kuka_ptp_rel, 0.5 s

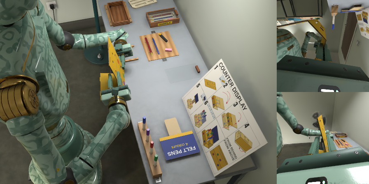R joints 14 36 -38 114 131 -49 99, 348 -15 286, 7 100 2, 97 -8 25, 25. L joints 18 7 9 64 144 -138 -62, 398 137 153, -12 -99 0, 96 -11 25, 3. Torso joints 438. Base. Camera 300 -778 1268, 11 56 -82, 98 -19 0

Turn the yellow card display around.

R: PTP_REL {A1 1.06, A2 -2.86, A3 -2.63, A4 -0.44, A5 -4.48, A6 3.45, A7 0.76}
R: GRIP(0.4)
L: PTP_REL {A1 -0.05, A2 0.02, A3 0.00, A4 0.06, A5 0.05, A6 -0.01, A7 0.02}
L: GRIP(0.0)
